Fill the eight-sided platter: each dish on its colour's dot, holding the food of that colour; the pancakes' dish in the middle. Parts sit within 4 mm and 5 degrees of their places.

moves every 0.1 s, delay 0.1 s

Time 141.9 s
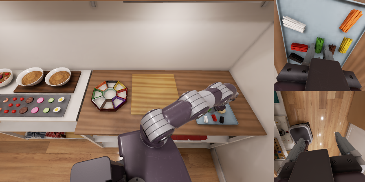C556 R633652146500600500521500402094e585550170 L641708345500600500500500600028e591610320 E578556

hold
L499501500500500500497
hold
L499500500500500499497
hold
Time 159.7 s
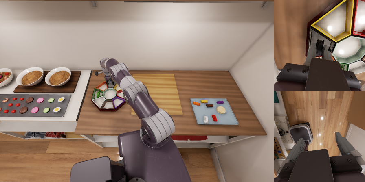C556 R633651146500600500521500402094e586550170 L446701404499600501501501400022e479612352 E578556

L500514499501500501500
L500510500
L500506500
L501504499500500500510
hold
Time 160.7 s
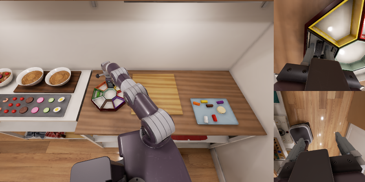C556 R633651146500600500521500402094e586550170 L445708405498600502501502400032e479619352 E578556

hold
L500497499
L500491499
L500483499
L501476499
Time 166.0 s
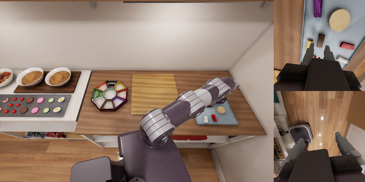C556 R633652146500600500521500402094e585550170 L643700356502600502505502400032e590609325 E578556

L504520496
L501516499501500499500
L499512500
L499508499500500499497
L499503499
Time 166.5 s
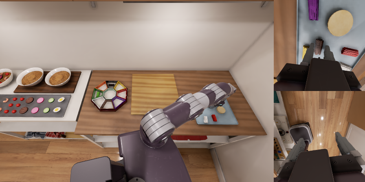C556 R633652146500600500521500402094e585550170 L645709355504600503502502400032e590618324 E578556

L498500500500500499497
hold
L499499500500500500497
hold
L499499500500500500497
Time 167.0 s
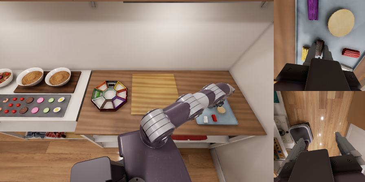C556 R633652146500600500521500402094e585550170 L645710355505600502502502400024e590618324 E578556

hold
L499498499
L499494499
L499490500
L499484500
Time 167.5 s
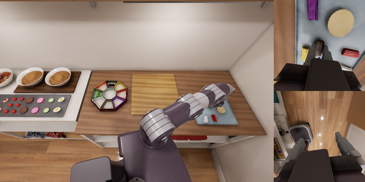C556 R633652146500600500521500402094e585550170 L645710355505600502502502400023e590618324 E578556

L496481500499500501500
L489479500498500503500
L478480500498500504500
L464482500499500503500
L451484500
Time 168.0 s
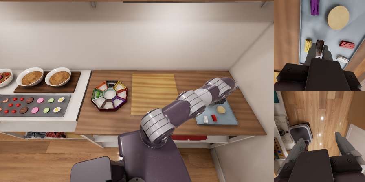C556 R633652146500600500521500402094e585550170 L641701355502600500502500400023e589606325 E578556

L441489499
L435494500
L433497500
L433498500
Re501501500 L433498500e475476514
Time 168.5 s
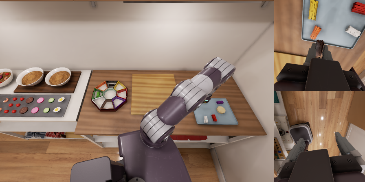C556 R633652146500600500520500402094e585550170 L614696355501600500502500400023e577581329 E578556

L433498500
L433499500500501502500
L432499500
L432499500
L432499500
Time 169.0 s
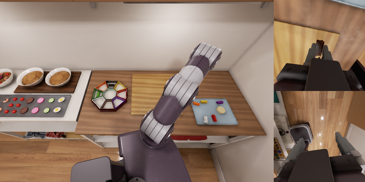C556 R633652146500600500521500402094e585551170 L575695354500600500501500400023e561571337 E578556

L433500500
L434500500
L432500500e449498512
Re499501501 L432499501e444499504
Re499499500 L433499502e442500496
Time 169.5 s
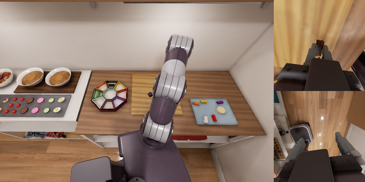C556 R633652146500600500520500402094e585551170 L544695354500600500501500400023e538568345 E578556

Re500498500 L433498502e443501489
Re501498500 L433498502e445502483
L433498502e447502484
L433500501e449504489
L432501500500501501500e451505490
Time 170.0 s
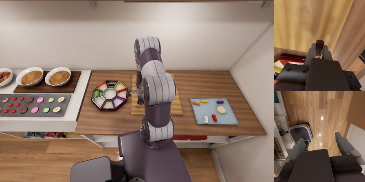C556 R633651146500600500521500402094e586549170 L505694354501600500501500400023e508568341 E578556

L432502499e454507489
L432502499e457508488
Re500499500 L432502500e461511487
L434502499
L439502499
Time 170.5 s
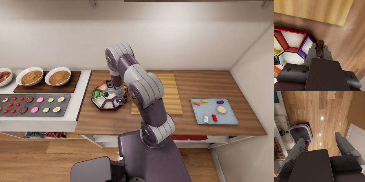C556 R633651146500600500521500402094e586549170 L471695354501600500500500400023e484572335 E578556

L448503499
L462504500
L475505500
L487504500
L495501500
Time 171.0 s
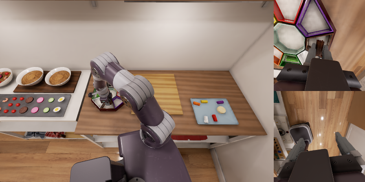C556 R633651146500600500521500402094e586549170 L447698353501600500500500400023e472579331 E578556

hold
hold
hold
hold
L502500500
hold
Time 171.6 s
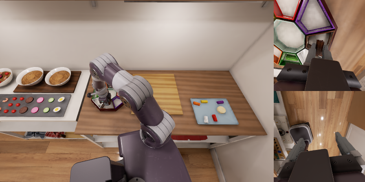C556 R633651146500600500521500402094e586549170 L445698353500600500500500400023e471580330 E578556

hold
hold
L502506499
L503514499
L502518500
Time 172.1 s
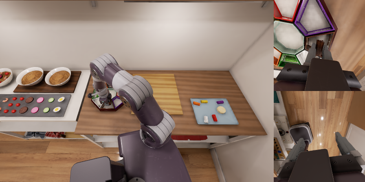C556 R633651146500600500521500402094e586549170 L446700353500600500500500400023e471581331 E578556

L500517500
L500514500
L500510500
L501506500
L501504500500500500510
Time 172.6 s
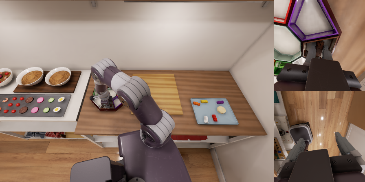C556 R633651146500600500521500402094e586549170 L446708353500600500500500400023e469588333 E578556

hold
hold
L500500500
L500498499
L500491499
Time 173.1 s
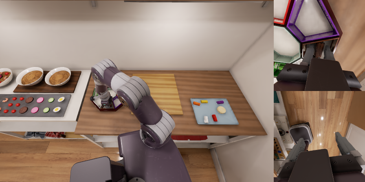C556 R633651146500600500521500402094e586549170 L447709353500600500500500400033e469589333 E578556

L500483500
L501476500
L503474500500500500497
L510481500
L520489501
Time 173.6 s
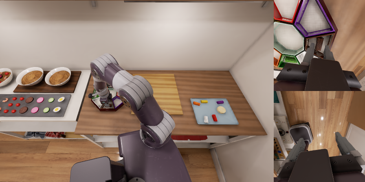C556 R633651146500600500521500402094e586549170 L447699353500600500500500400030e471581331 E578556

L534494502
L546496502
L555497503
L561498503
L563498503
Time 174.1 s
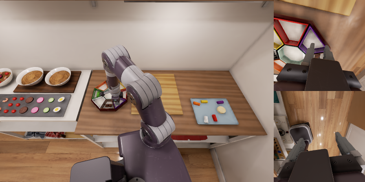C556 R633651146500600500521500402094e586549170 L470696355500600500500500400030e482574335 E578556

L563498503
L563498503
L564498503500501499500
L564499503
L564499503
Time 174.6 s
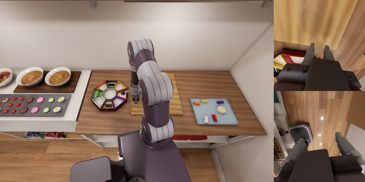C556 R633651146500600500521500402094e586549170 L503695357499600500500500400030e505570341 E578556

L563499503
L564499503
L564500503
L564500503
L563499503
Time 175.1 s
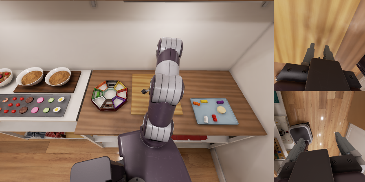C556 R633651146500600500521500402094e586549170 L536695358499600500500500400030e531569342 E578556

L564500502
L564500502500500498500
L563500503
L563500503
L563501503
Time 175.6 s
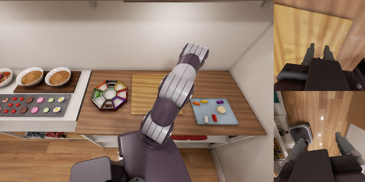C556 R633651146500600500521500402094e585549170 L570695360499600500500500400030e554573338 E578556

L564501503
L563501503
L563501503
L564501503500501498500
L562501503
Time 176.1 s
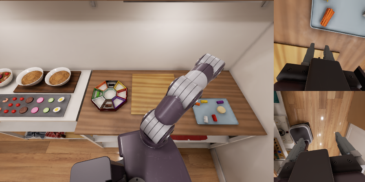C556 R633651146500600500521500402094e585549170 L604696362499600500500500400030e571582333 E578556

L561502503
L557502503500500499500
L549503502
L535505502501500498500
L522506501502500497500
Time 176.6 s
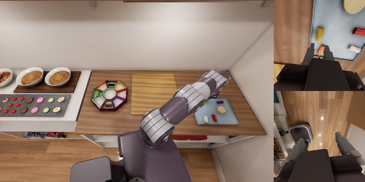C556 R633651146500600500521500402094e585549170 L633698364499600500499500400030e584602330 E578556

L511503501
hold
hold
L499499500500500499500
hold
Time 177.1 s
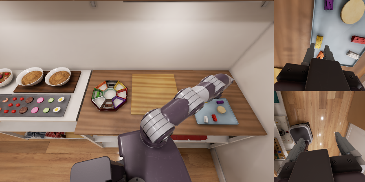C556 R633651146500600500520500402094e585549170 L638699364501600501499501400030e586609329 E578556

hold
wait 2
L498499499
L497499499
hold
hold
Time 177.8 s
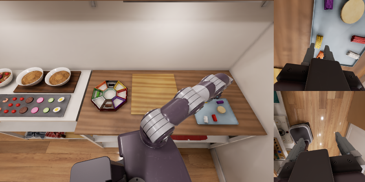C556 R633651146500600500521500402094e585549170 L637699364502600501499501400030e586608329 E578556

hold
L499509500500501500500
L499519500
L498522500
L499517500
L499511500
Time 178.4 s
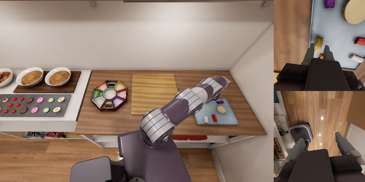C556 R633651146500600500521500402094e585549170 L637706364501600501498501400030e586614329 E578556

L499507500500500499497
L499503500500500499496
L499500500
L499499499500500500497
hold
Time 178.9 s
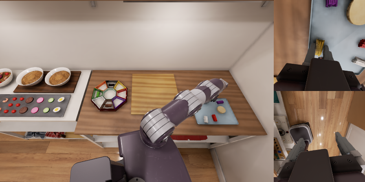C556 R633651146500600500521500402094e585549170 L637710364502600501498501400026e586618329 E578556

L499499500500500500497
hold
hold
hold
hold
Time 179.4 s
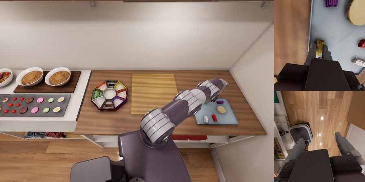C556 R633651146500600500521500402094e585549170 L637710364502600501498501400021e586619329 E578556

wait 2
L498495499
L498490498
L499483499
L497480500
L489479502500501501500
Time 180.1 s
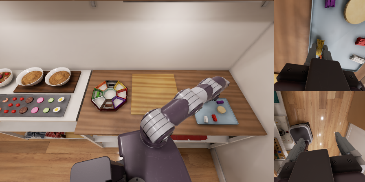C556 R633651146500600500521500402094e585549170 L637705364502600501498501400021e586614329 E578556

L478480504499503502500
L464482507499505502500
L451484510499506501500
L441489512500507500500
L435494513500508501500
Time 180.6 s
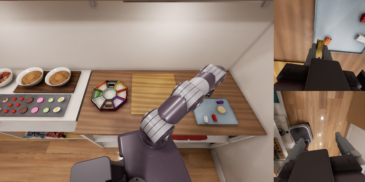C556 R633651146500600500521500402094e585549170 L619696368501600500490500400021e580595333 E578556

L432496513500508501500
L432497513500508501500
L432498513500509501500
L433499513500509501500
L433499513500508501500
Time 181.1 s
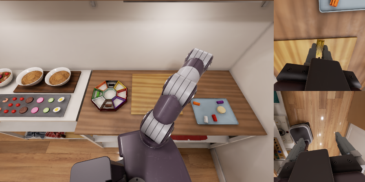C556 R633651146500600500521500402094e585549170 L584694374501600500475500403021e562581340 E578556

L432499514500508501500
L432499514500509501500
L432499513500509501500
L432499513501508501500
L432500513501508502500
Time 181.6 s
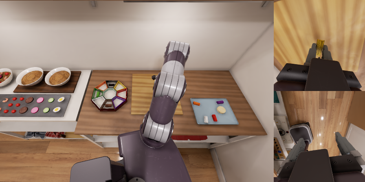C556 R633651146500600500521500402094e585549170 L549694381501600500460500408021e541576347 E578556

L432501513500508502500
L432501513500508501500
L432501513500509501500
L432500513501509501500
L432501514501508501500
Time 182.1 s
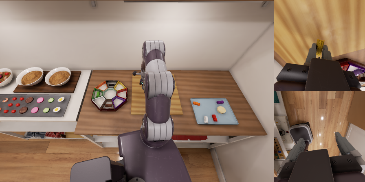C556 R633651146500600500521500402094e586549170 L514695387501600500446500416021e518577351 E578556

L432501513501508501500
L432502513500508501500
L433502513500508501500
L439503511501508502500
L448503509501507502500
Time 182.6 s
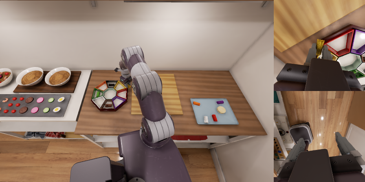C556 R633651146500600500521500402094e586549170 L479696394501600500434501425021e497585352 E578556

L462504507500505501500
L474505505500503501500
L487504503
hold
hold
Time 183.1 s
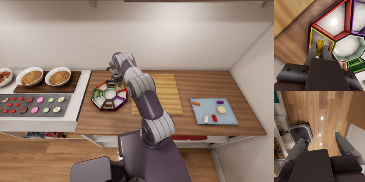C556 R633651146500600500521500402094e586549170 L464698397501600500429500429021e487594352 E578556

L500499499
hold
hold
hold
L501499500
hold
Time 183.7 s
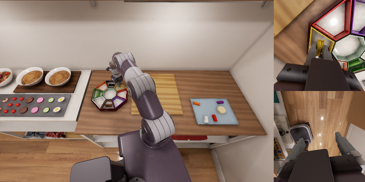C556 R633651146500600500521500402094e586549170 L464698397500600500429500429021e487594352 E578556

hold
hold
L499505498
L499512498
L499517499
L500518499
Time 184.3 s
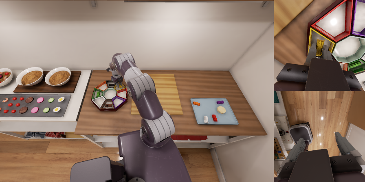C556 R633651146500600500521500402094e586549170 L464701397500600500429500429021e487596352 E578556

L500514499
L500509500
L500506499
L500503499500500500511
hold
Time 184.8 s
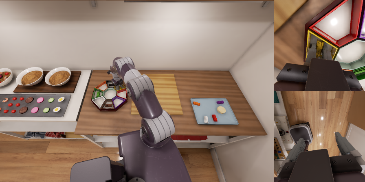C556 R633651146500600500521500402094e586549170 L464708397500600500429500429022e486602353 E578556

hold
hold
L501498499
L501491499
L500483499
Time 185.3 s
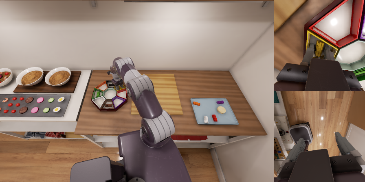C556 R633651146500600500521500402094e586549170 L464709397500600500429500429033e486602353 E578556

L500477499
L502474499500500500497
L509477497500499500500
L519483495500497500500
L533488492500495500500
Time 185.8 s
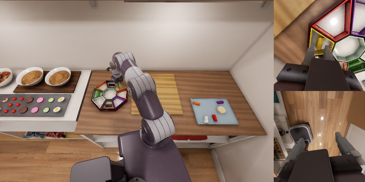C556 R633651146500600500521500402094e586549170 L465699397500600500430500429030e488592351 E578556

L545490490500493499500
L554493487500491499500
L559495485500491499500
L562497485499491499500
L562498485499490499500
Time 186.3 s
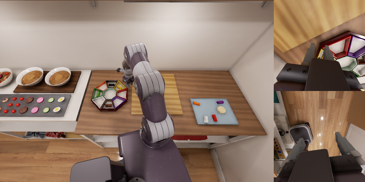C556 R633651146500600500521499402094e586549170 L490693391500600501440501420030e502580350 E578556

L562498485500490499500
L561498485500490499500
L562498485499490499500
L562498485499491499500
L562499485500491499500
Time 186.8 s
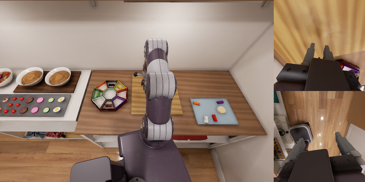C556 R633651146500600500521500402094e586549170 L523692383500600500456500410030e522574349 E578556

L561499486500490499500
L562499485499490499500
L561499485500491499500
L562500485500490498500
L561500485500490498500
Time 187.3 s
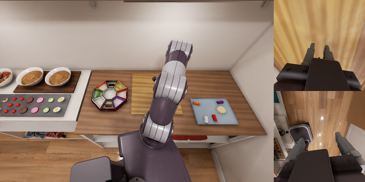C556 R633651146500600500521500402094e585549170 L556692376499600501472500404030e544573344 E578556

L562500486499490499500
L562500486499491499500
L562501485500491498500
L561501485500490498500
L561500486500490499500
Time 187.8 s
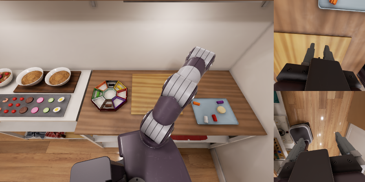C556 R633651146500600500521500402094e585549170 L588692368499600500490500400030e563578337 E578556

L561501485500491499500
L562502485500491499500
L561502486499490499500
L555502487499491499500
L547503489500493498500
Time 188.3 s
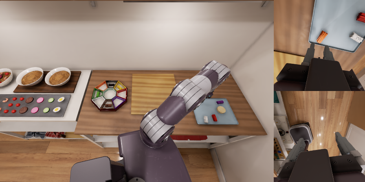C556 R633651146500600500521500402094e585549170 L621693361499600500509500400030e580590329 E578556

L535505492500495498500
L522505494500496499500
L510503497
L503501500
hold
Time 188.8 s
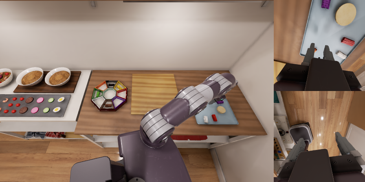C556 R633651146500600500520500402094e585549170 L637696357499600500518500402030e587602326 E578556

hold
hold
hold
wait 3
B503499501
B513495504
